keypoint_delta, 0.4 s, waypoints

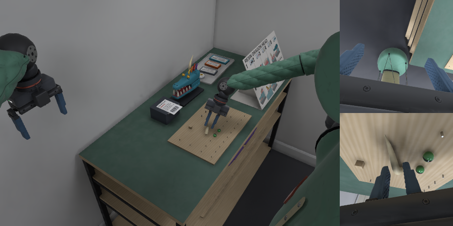R 161 964 1037, -38 85 -36, 91 26 -33, 24. L -360 508 578, 0 100 0, 58 0 81, 110. Base. Camera 1007, -2 65 76, 100 4 0

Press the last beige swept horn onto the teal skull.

R495509495499501502499501502 L499500500501501501501501501 B500500500
